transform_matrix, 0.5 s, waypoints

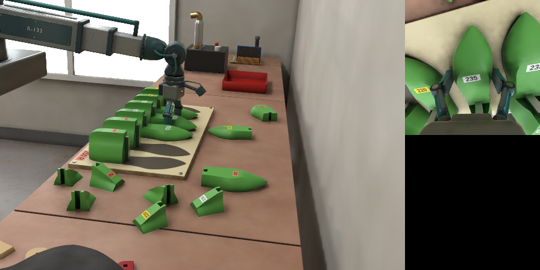R 638 87 25, 0 0 -100, -17 -98 0, 77. Camera 907 -1310 493, -11 94 -33, 99 14 5
matrix: 0.985 -0.174 -0.003 0.638 -0.174 -0.985 0.001 0.087 -0.003 0.000 -1.000 0.025; gripper: 0.077

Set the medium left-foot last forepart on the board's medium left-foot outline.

matrix: 0.985 -0.174 -0.003 0.638 -0.174 -0.985 0.000 0.087 -0.003 0.000 -1.000 0.021; gripper: 0.092
